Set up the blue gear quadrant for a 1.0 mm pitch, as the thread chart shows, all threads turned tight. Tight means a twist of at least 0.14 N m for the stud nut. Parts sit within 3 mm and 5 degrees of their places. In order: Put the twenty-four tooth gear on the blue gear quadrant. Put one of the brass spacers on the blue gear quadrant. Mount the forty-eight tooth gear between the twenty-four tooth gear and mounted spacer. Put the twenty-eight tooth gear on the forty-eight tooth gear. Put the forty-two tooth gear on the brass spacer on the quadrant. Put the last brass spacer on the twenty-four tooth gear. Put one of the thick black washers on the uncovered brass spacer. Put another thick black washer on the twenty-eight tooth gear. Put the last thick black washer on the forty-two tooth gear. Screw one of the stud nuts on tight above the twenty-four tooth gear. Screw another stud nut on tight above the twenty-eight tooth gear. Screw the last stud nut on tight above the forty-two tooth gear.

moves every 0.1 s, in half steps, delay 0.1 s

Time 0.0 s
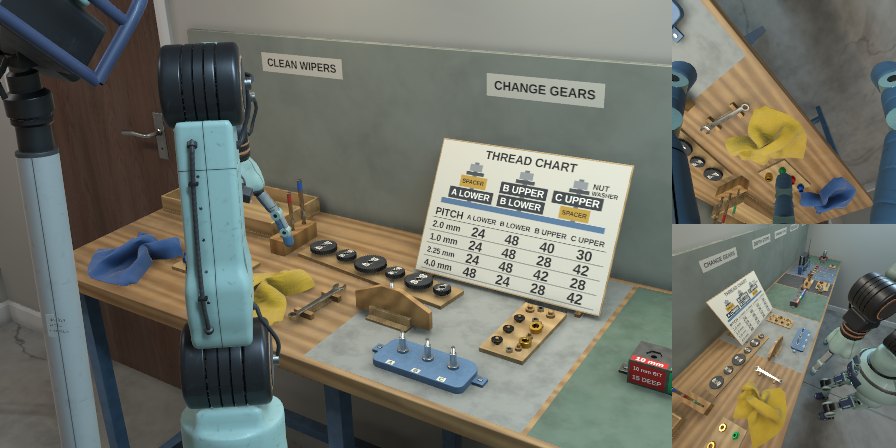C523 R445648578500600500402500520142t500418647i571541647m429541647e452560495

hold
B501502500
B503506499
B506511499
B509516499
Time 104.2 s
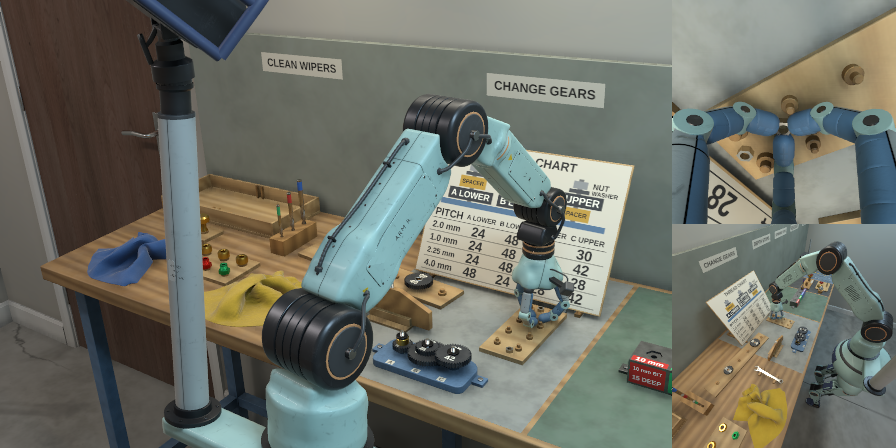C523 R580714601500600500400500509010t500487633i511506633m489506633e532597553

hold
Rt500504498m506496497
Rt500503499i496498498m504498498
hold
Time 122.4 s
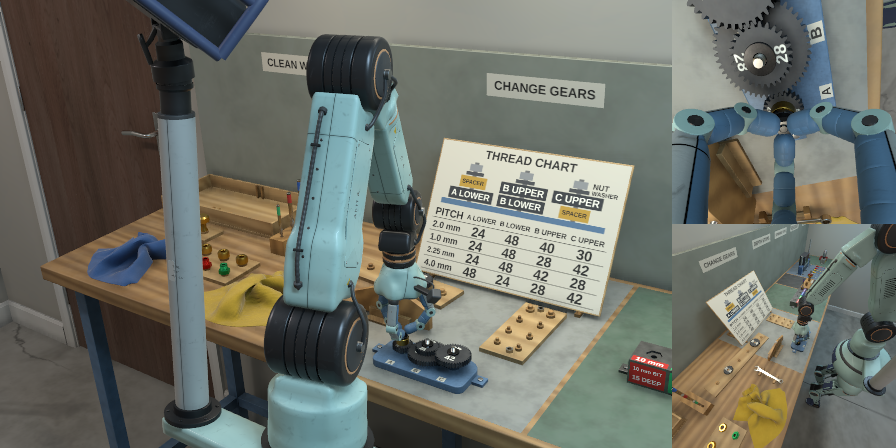C523 R513703580500600500400500507009t500488633i511506633m490507633e497568534

R502502500498608500500
R502502500500608500500t500504498m506495496
R502502500500606500500i494497496
R502502500500606500500
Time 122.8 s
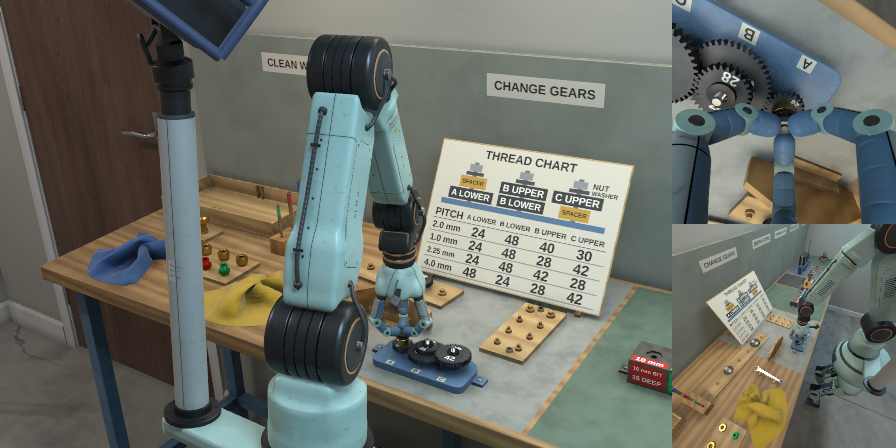C523 R514703580500600500436500577008t500489632i510506633m490506633e497568534

R502502500500606500500
R502502500500606500500
R502502500500606500500
R502502500500604500500
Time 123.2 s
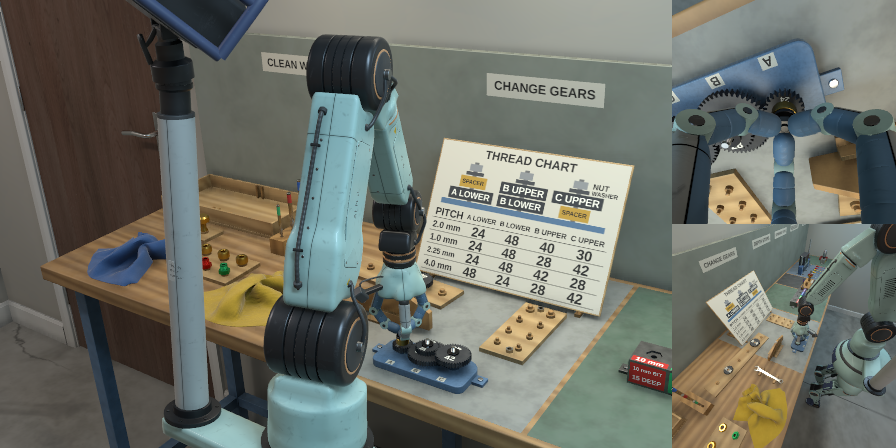C523 R514703580500600500510500599008t500489632i510506633m490506633e497568534

R502502500500606500500
R502502500500606500500t500505497i493496495m507495495
R502502498500608500500i492495494m508495494
R502502498500606500500
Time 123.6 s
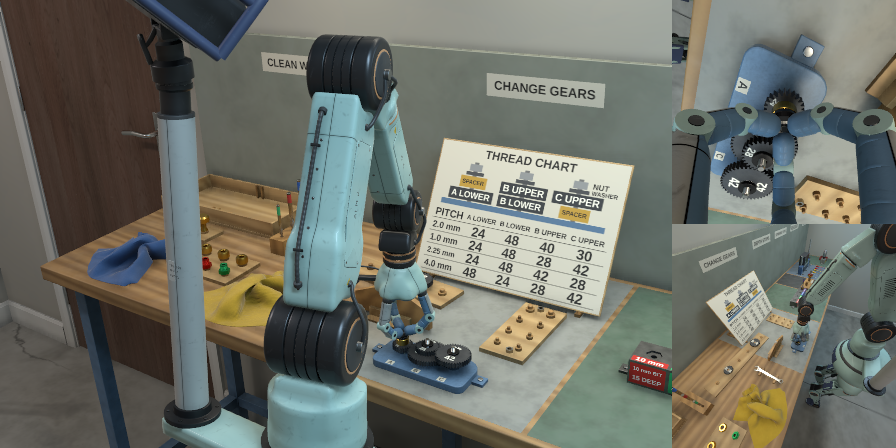C523 R514703580500600500579500561008t500488632i511506633m490505633e497568534

R502502498500606500500t500507496i491495493m509495493
R502502498500606500500
R502502498500608500500
R502502498500604500500
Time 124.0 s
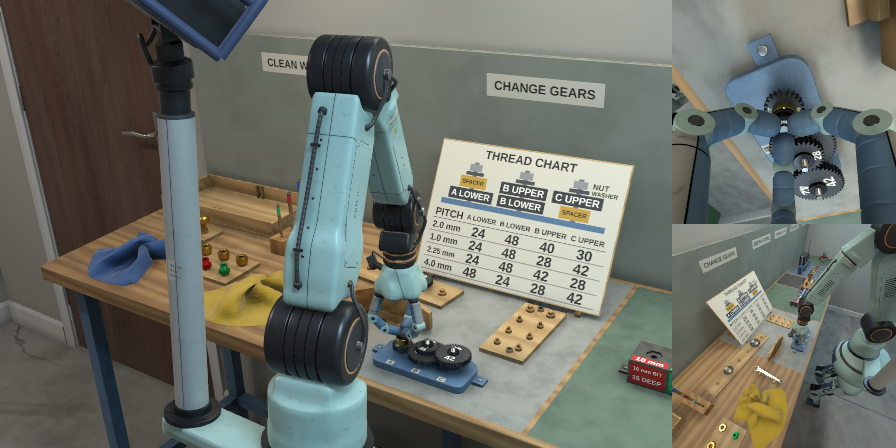C523 R514703580500600500599500485008t500488632i510506633m490505633e497568534

R502502498500604500500
R502502498498608498500
R500502498498606498500
R500502498500608500500
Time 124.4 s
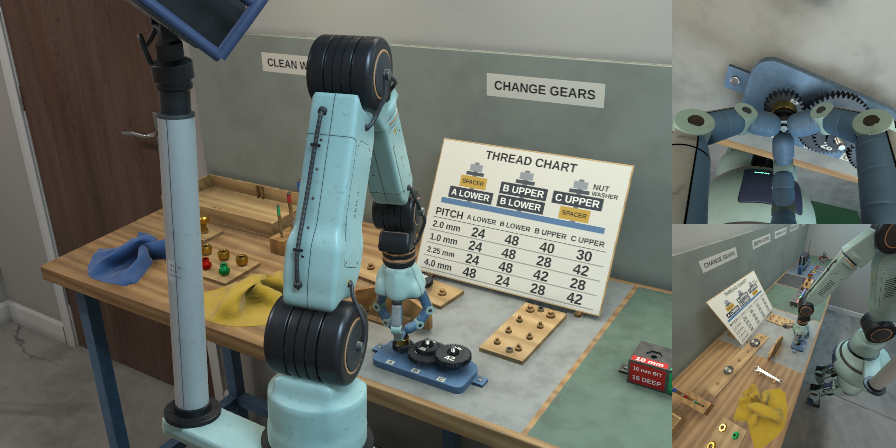C523 R513703580500600500558500419008t500488633i510506632m490505633e497568534

R500502498500606500500
R500502498500598500500t500505497i493496495m507496495
R500502498500560500500t500502499i497499498m503499498
Rt500499500i501501500m499501500
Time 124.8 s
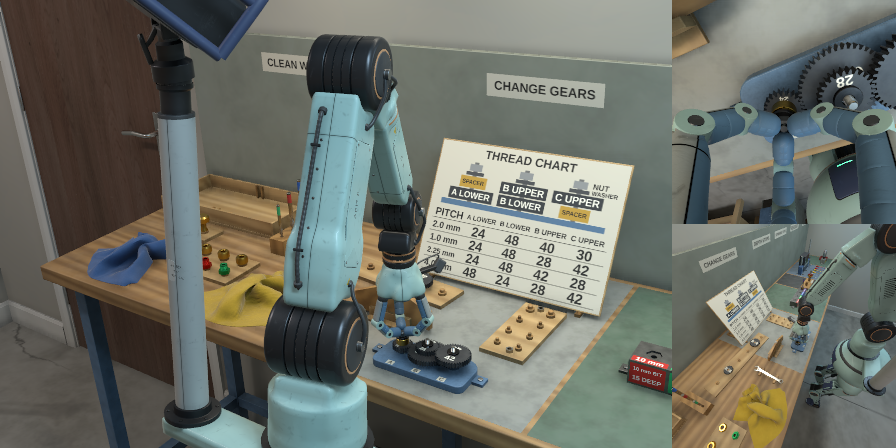C523 R513703580500600500496500400008t500488633i510506632m490505633e497568534

Rt500497500i503502500m497502500
R500502498500494500500t500494500i505503500m495503500
R502502500500456500500
R502500500500416500500t500497500m496502500
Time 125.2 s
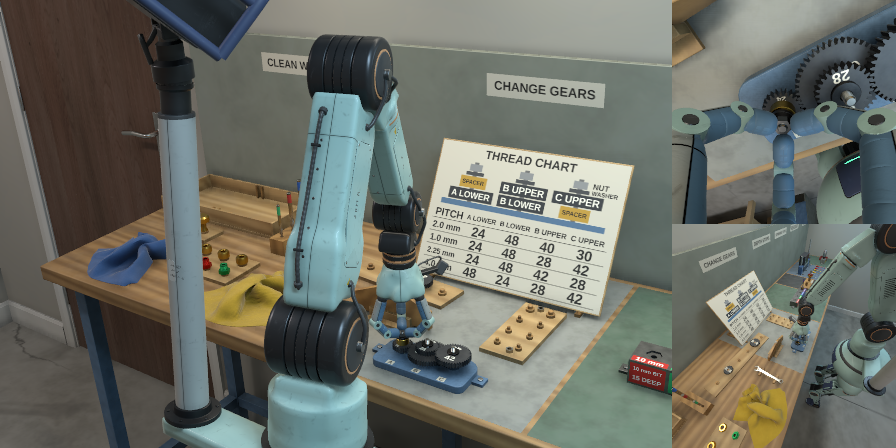C523 R514703579500600500508500400017t500483633i514508632m486507633e497568534

R500498500500396500500m498501500
R500500500500394500500
R500500500500392500500
R502500500500396500500
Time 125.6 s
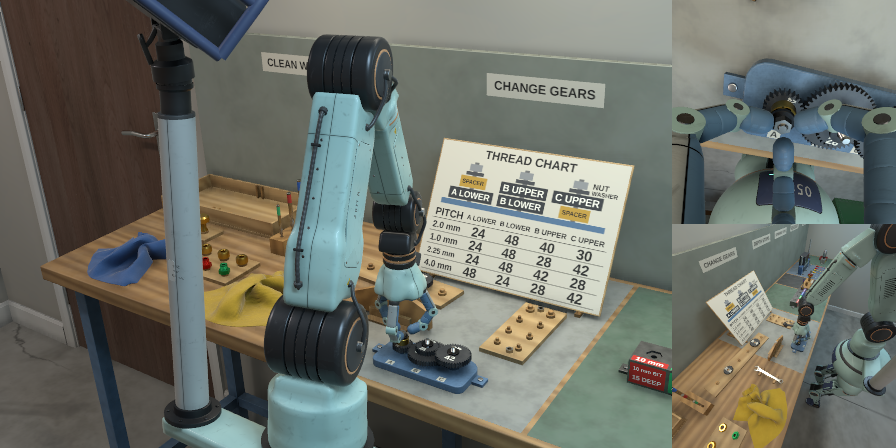C523 R514703579500600500577500436020t500482632i515509632m484508633e497568534

R502500500500394500500
R502500500500392502500
R500500500500394502500
R500500500500394500500m501500500
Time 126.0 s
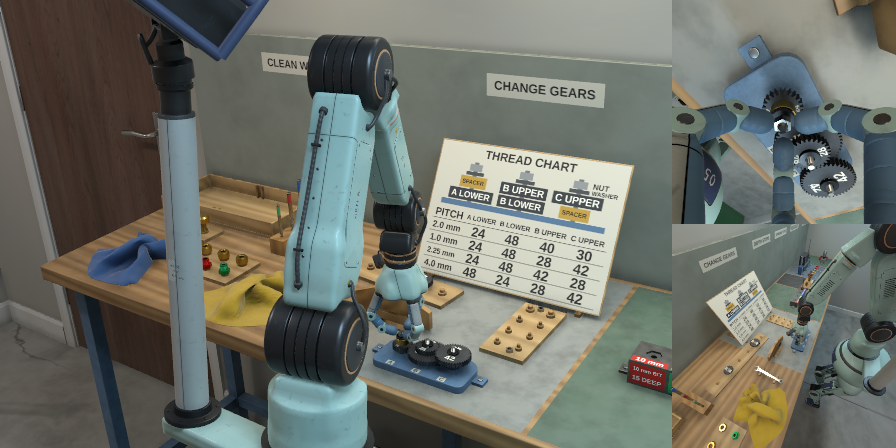C523 R514703579500600500599500511020t500482632i515509632m484508633e498568534

R500500500500394500500
R500500502500394500500
R500500502500394500500
R500500500500394500500
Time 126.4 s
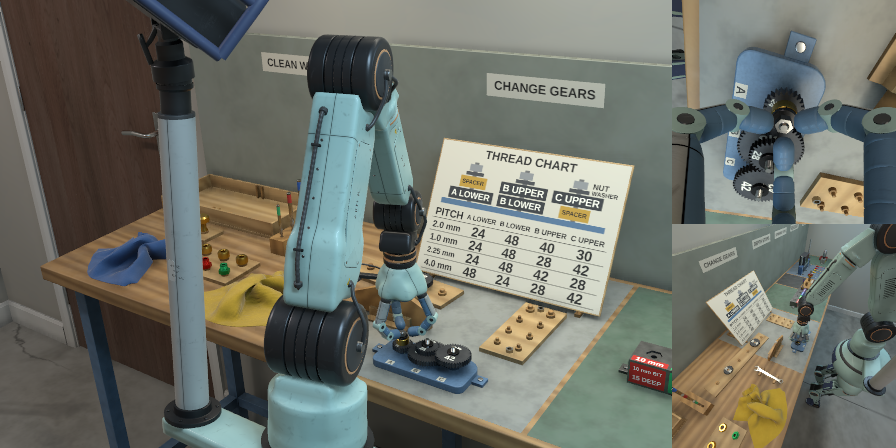C523 R514703580500600500561500580019t500482632i515509632m485508633e497568534

R500500500500394502500
R500500500500394502500
R500500502500394500500
R500500502500396500500
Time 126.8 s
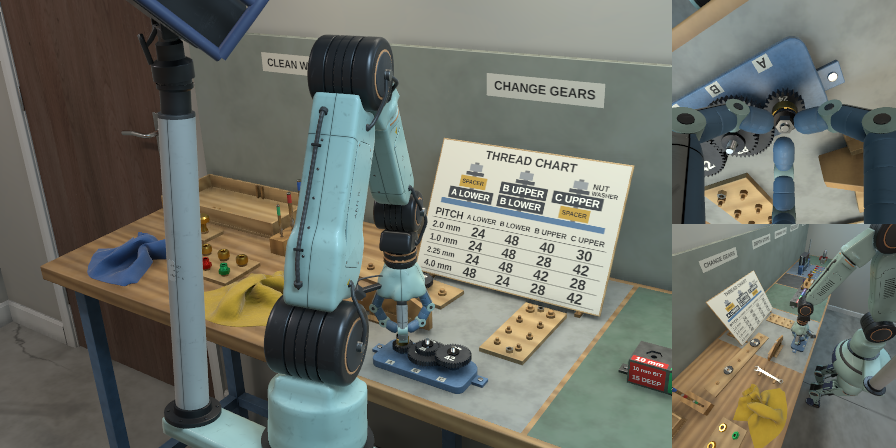C523 R514703580500600500485500599019t500482632i515509632m485508633e498568534

R498500500500394500500
R498500500500392500500
R500498500500394500500
R500498500500394500500
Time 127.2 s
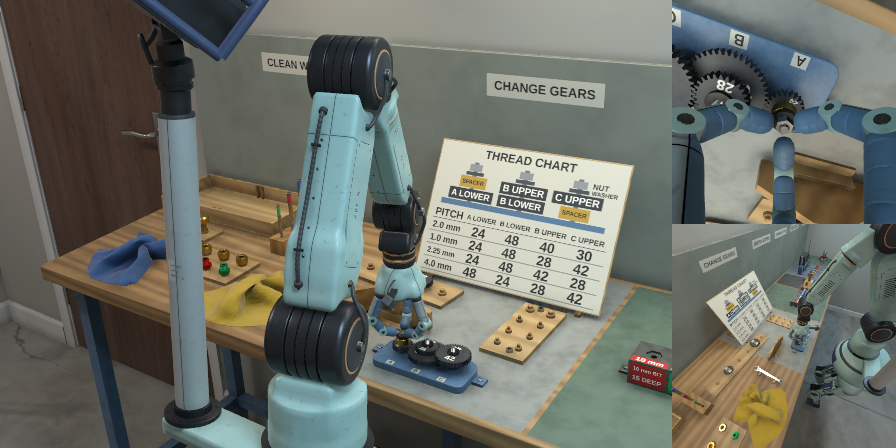C523 R514703580500600500419500558019t500482632i515509632m485508633e497568534

R500500500500392500500
R498500500500394500500
R498500500500396500500
R500500498500400500500
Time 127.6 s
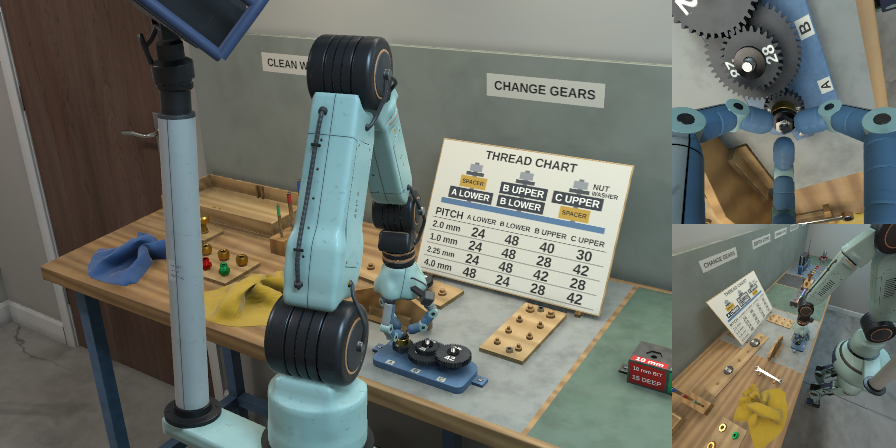C523 R513703580500600500402500482019t500482632i515509632m485508633e497568534

R500500498500436500500
R500500500
hold
hold
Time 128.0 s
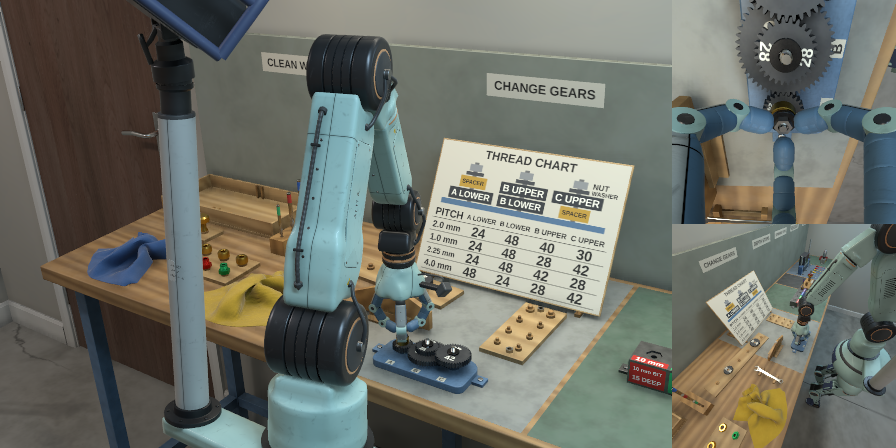C523 R513703580500600500411500455019t500482632i515509632m485508633e497568534

Rt500505500i496497500m505497500
hold
Rt500505500i496498500m505497500
R500500500500510502500t500504500i496498500m505497499
R500500500500546500500t500504500i496498500m501500499
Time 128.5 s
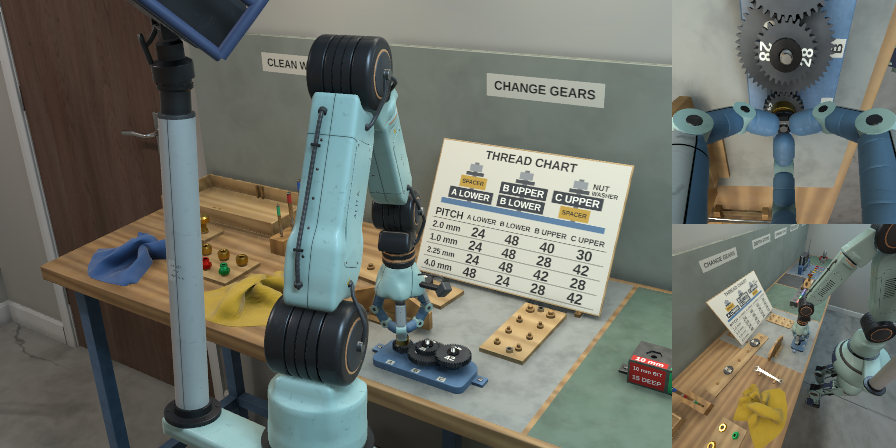C523 R513703580500600500409500458009t500488633i511506633m490506633e497568534

R502500500500584500500t500499500i496498500
R500502500500600500500t500503497i495497496m506496495
R500502500500604500500t500511492i486491487m516490487
R502502502500604500500t500517486i478487477m524486477
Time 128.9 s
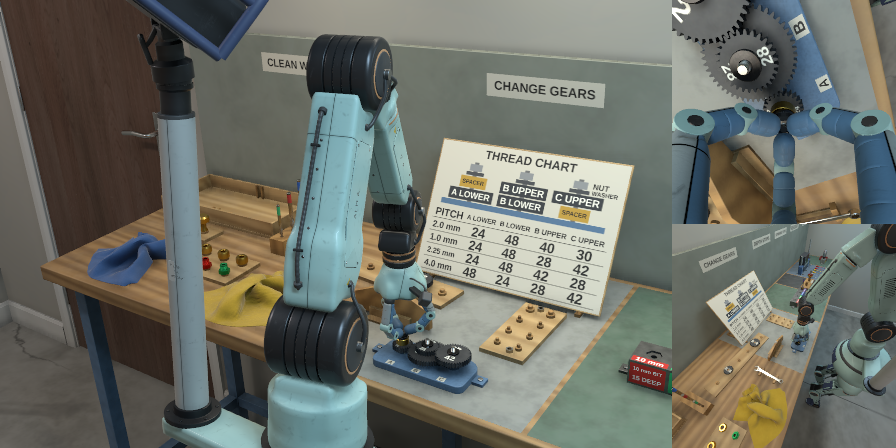C523 R513703580500600500404500527008t500488632i509506633m490506633e497568534

R502502500500604500500t500519484i477486474m526486474
R502500500500604500500
R502500500500604500500
R504500501500604500500
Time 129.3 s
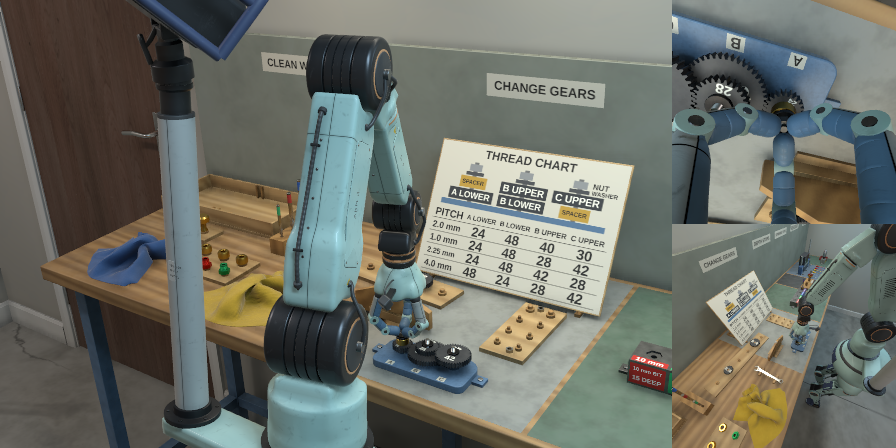C523 R513703580500600500450500587007t500489632i510506633m490506633e497568534

R504500501500606500500
R504500501500606500500
R504502501500606500500
R504500499500606500500
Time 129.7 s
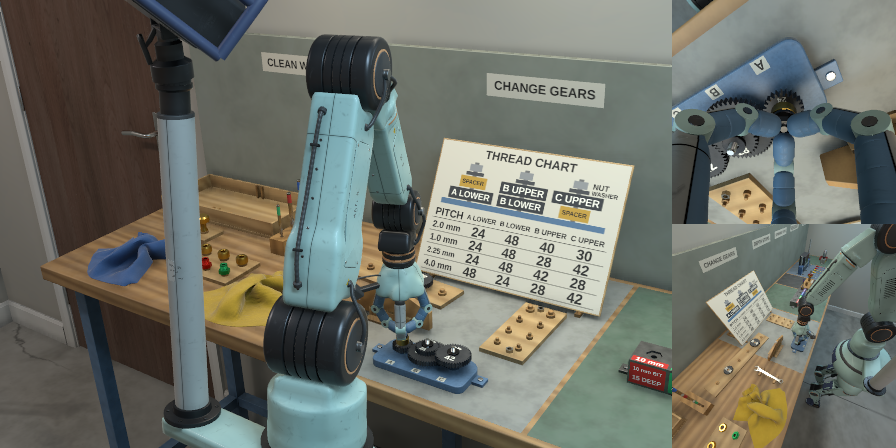C523 R513703580500600500528500596007t500488632i510506633m490506633e497568534

R504500499500604500500
R504502499500604500500
R502502498500606500500
R502500498500604500500
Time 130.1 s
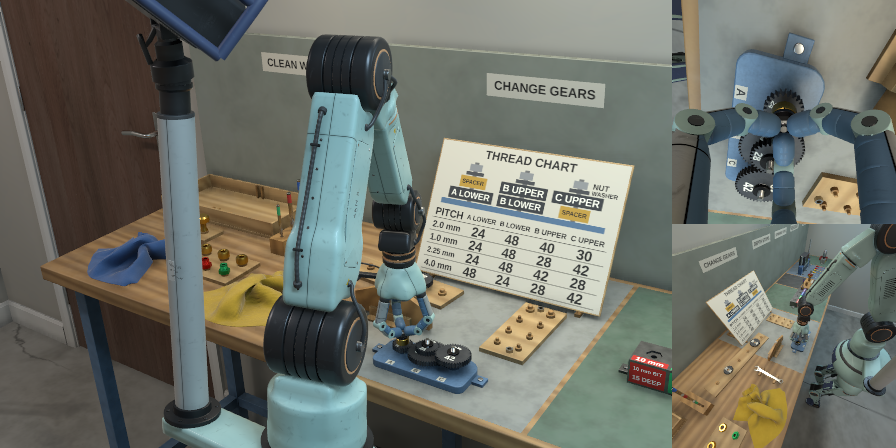C523 R513703580500600500588500547007t500488632i510506633m490506633e497568534

R502500498500600500500
R503500496500580500500
R502500498500556500500
R502502498500530500500
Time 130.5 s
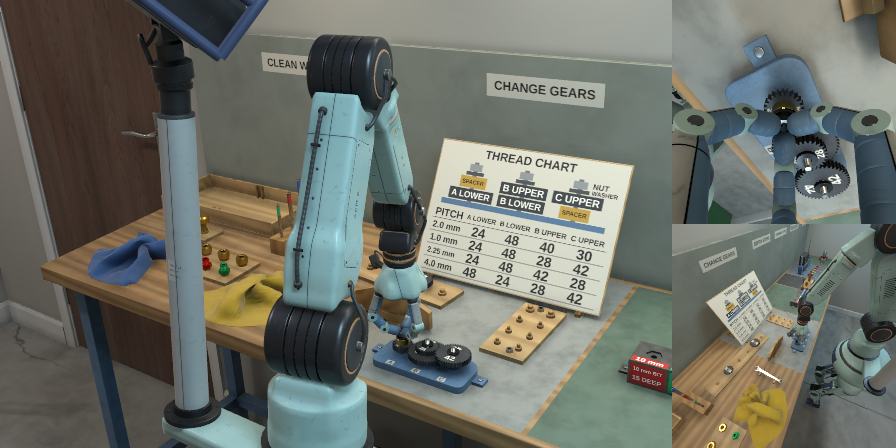C523 R514703579500600500599500489008t500488633i511505633m491507633e497568534

hold
hold
R502502498500516500500
R502502498500530500500
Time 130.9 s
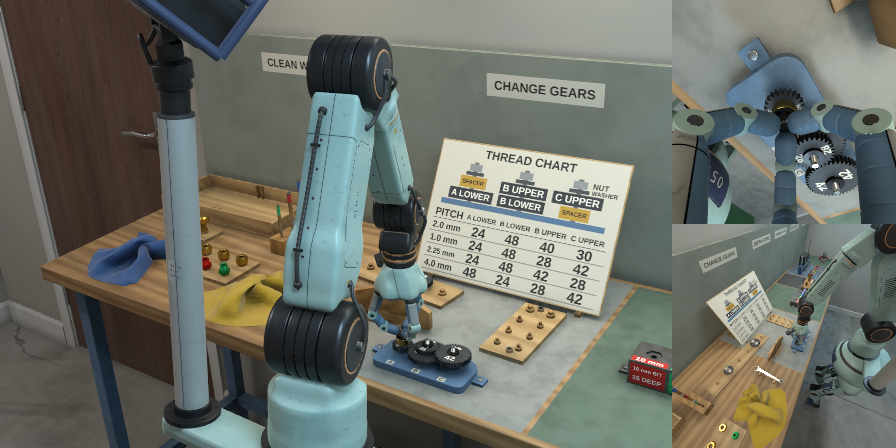C523 R513703579500600500598500481009t500488633i512505633m491507633e497568534

R502502500500536500500
R502502500500534500500t500520483i472488474
R502502500500520500500
R502502500500508500500
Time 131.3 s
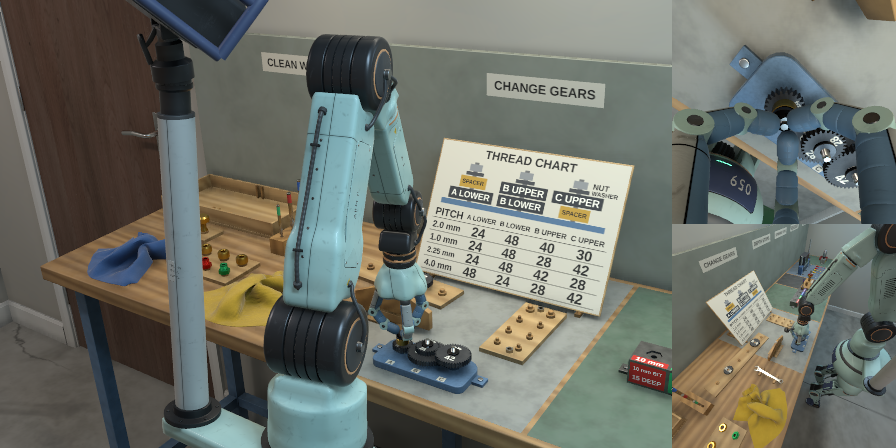C523 R513703579499600500592501461010t500487633i514504633m492508633e497567534

Rm522482473
hold
R502502500498504500500i471490473
R502502500498522500500
